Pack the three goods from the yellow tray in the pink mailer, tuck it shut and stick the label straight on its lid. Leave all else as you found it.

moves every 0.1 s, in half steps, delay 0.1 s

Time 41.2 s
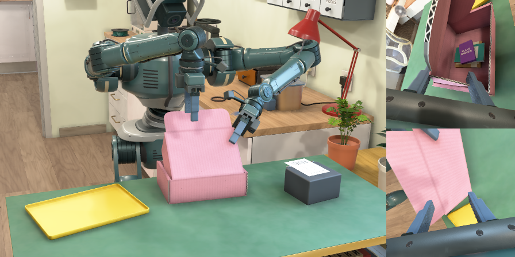C520 R506625617501600503524503403065e440592649 L534652629452556432480568570063e605600722

R505522534
R497520531
R494520525
R494524522
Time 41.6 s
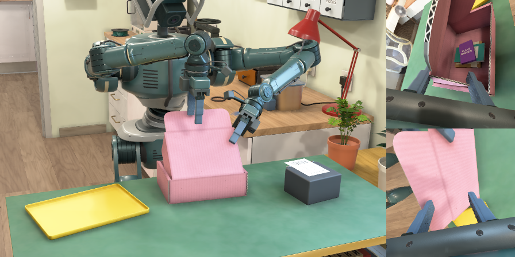C520 R507629624499600503527504404065e441593649 L534652629452556432480568570063e605600722

R495528520
R494530517
R496534514
R496536510
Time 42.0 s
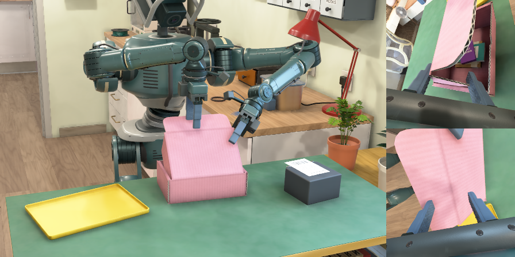C520 R506635628499600503527503404065e437595648 L534652629452555432480569570063e606600722

R498538503
R499538497
R502538489
R503536483
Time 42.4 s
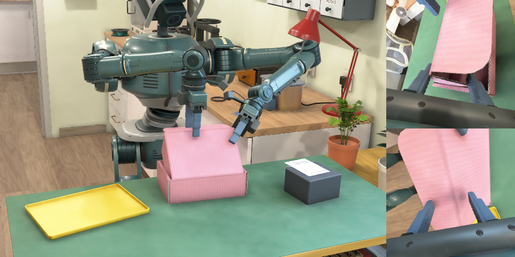C520 R506641628499600504527504404065e435599647 L534652629452555432480569570063e605600722

R504532482494500499496
R504524482484500495500
R503516483478500494493
R503512488475500494500
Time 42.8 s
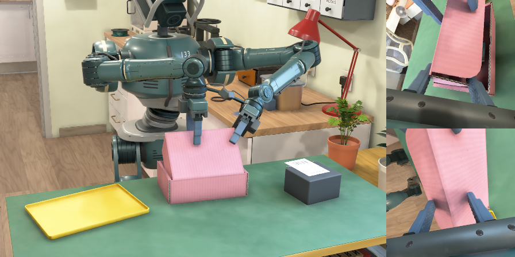C520 R507646625501600498527498404058e435601646 L534652629452556432480569570063e605600722

R503510488475500494490
R502510489476500492494
R502508489478500494493
R502508489480500495500
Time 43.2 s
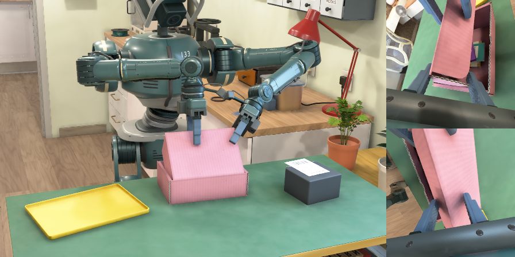C520 R507647624506598481526480406049e431601646 L534652629453556432480568570063e605600722

R502506489483500497497
R501506494492500497500
hold
hold
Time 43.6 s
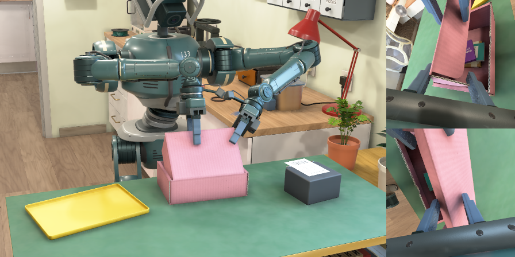C520 R507648623508596473526471408043e429600646 L534652629453556432480568570063e605600722

hold
R499504497
hold
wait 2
L497500501500502500516
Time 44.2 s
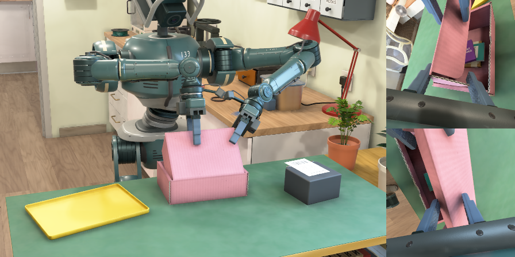C520 R507648623508596473526472408043e429600646 L534652629453556432480568570063e605600722

hold
hold
R500504496497500501497
R499502497497500501496 L506496506
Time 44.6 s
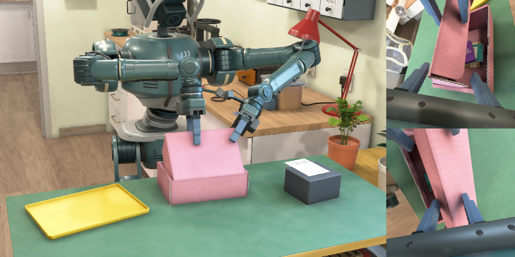C520 R507648623508596473526471408043e429600646 L533652629452556432480568570079e605600722

L514486518
R499500502 L523476531
L528470538
R498504503496500500500 L542478535499498497500
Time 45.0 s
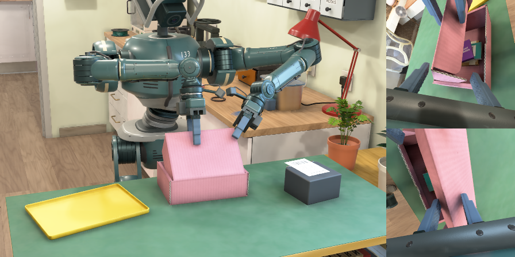C520 R507648622508595471526470408040e428600646 L536649633452556432480568570079e607599727

R497512508486500496500 L565496524493492493500
R498518511483500494503 L575514509486484489475
R499518509483500494500 L565526493481480486500
R499516506483500497500 L554528484479478485500e510550522
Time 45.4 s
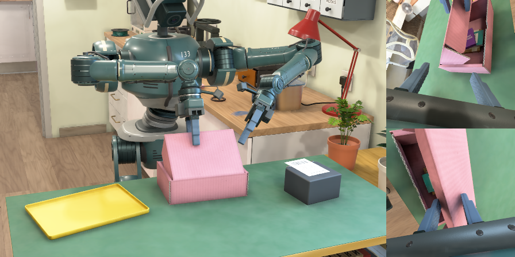C520 R507650624510593464525462411039e426600646 L549647638459554426479573565075e611603740

R499518506483500497500e500502500 L556528485477474484500e508560521
R497522508480500495500e493500500 L572524498475466480500e505560534
R497522508478500494500e497500501 L578514506474464477500e504548540
R499516506484500495497e496506500 L560504509483474482500e499536532
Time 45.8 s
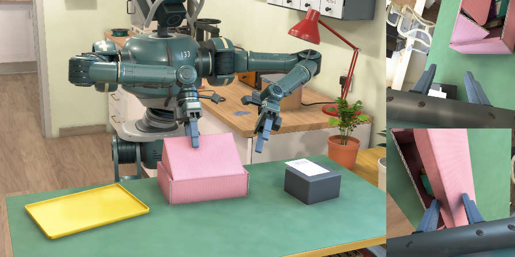C520 R506653626513586451523449417043e425601646 L562654637482546413479585549054e613614745

R499510502490498496500 L539498505492484490500e497530520
R499510502494498499500 L527498502497488493500e498536518
R499508502494500499500 L528500503497488493500e497538517
R499508502496500500500 L527500505496488495500e494540517
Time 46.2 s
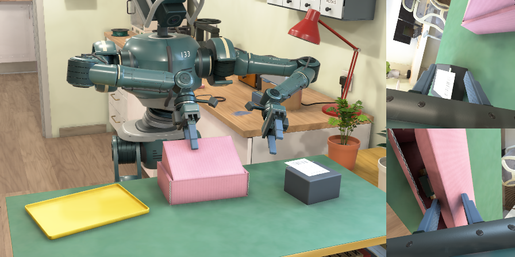C520 R506656626516581443522441422040e424601646 L572654638499540408481590539054e613622751

R499508502496500500500 L527498505496488495500e493546519
R499508502494500499500 L526498504499490494500e489552517
R499508502494500499500 L528500503499490494500e486560519
R500510504500500500500 L528506503496488495500e476582520
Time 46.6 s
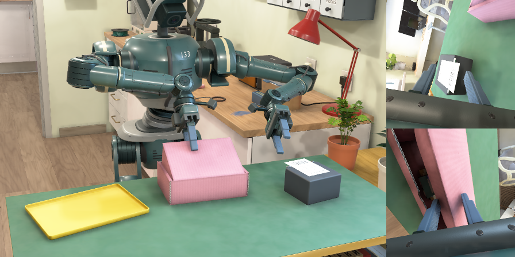C520 R506657627517578439521437425041e424602646 L578654640508538408482591536054e611631754

R499512506506500501500 L527514505496488495500e461602521
R499512506514500504500 L525514506499490497500e462588516
R497506505524500508500 L517508503e479544508
R498500503531500510505
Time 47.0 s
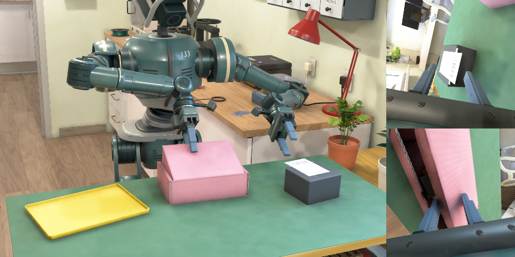C520 R506659628517579441521439424041e424603645 L583656641516536408482593534054e605649758

R498498503534500509500
R497500508534502509513
R495502511533502511500
R496506514528500508513
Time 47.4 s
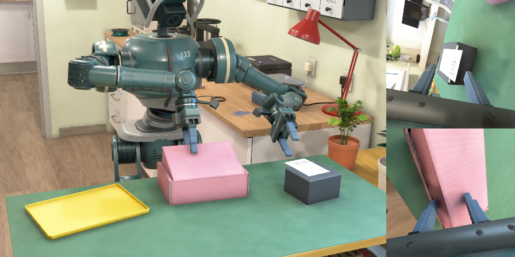C520 R505658629511592461525460412055e425603645 L584657641517536408482593533054e604650759

R496516518522500506500
R496526514512500503500
R498532511 L500500500
R499532506
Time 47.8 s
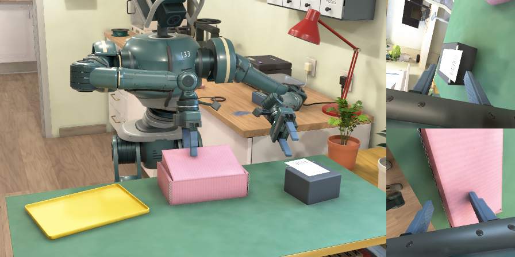C520 R504661632507597476526475407068e426605645 L584657641517536408482593533054e604650759

R498530503502500501500
R499526502
R500524500
R500516500
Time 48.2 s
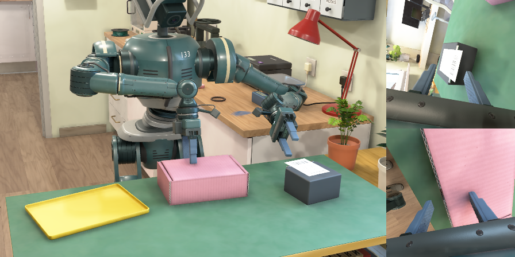C520 R504667633506597477526476407068e426608645 L583656641517536408482593533054e604650759

R500512500
hold
hold
hold
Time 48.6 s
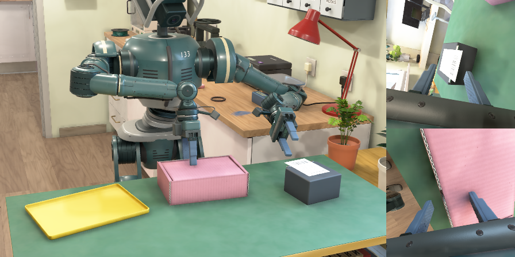C520 R504668633507597475526474407068e426608645 L583656641517536408482593533054e604650759

hold
L501502498
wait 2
R500494500 L501506494
R500474500 L504512490e489520495
R500448496503500499500 L504512486
R497436489503506495460 L503510483
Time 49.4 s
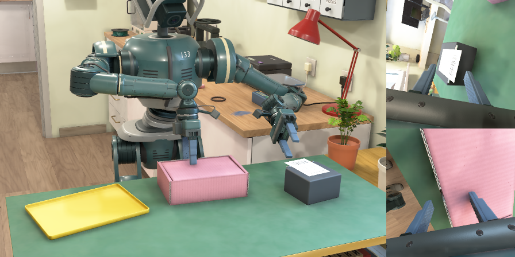C520 R504666633506597476526476407068e426607645 L584658640517536408482593533054e603652758

R493450465508518484460 L504508482
R491472443515530472460 L503508480
R489486427518538464460 L503506480
R489490423519542462460 L503506480
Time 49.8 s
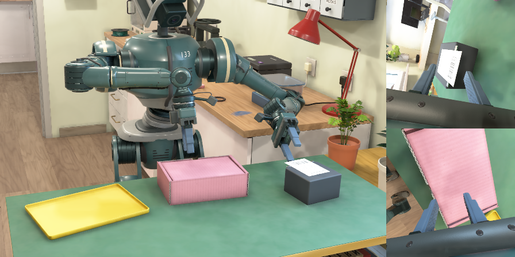C520 R503655626515597481512479403044e420605645 L585660636517536408482593533054e601655755

R490492421518542464465 L504506486
R489492423515540465500 L503504488
R492494441512530472500 L501504491
R494496461508522479500 L500504493500500500460
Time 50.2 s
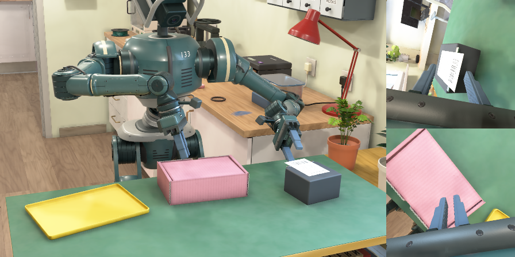C520 R501653610536592486478494403008e412612646 L586661633517536408482593533054e600657752

R498498480 L500502496501500498460
L501502498501500498460
R500500500500500500500 L503500499500500500460
L502500501500500500466
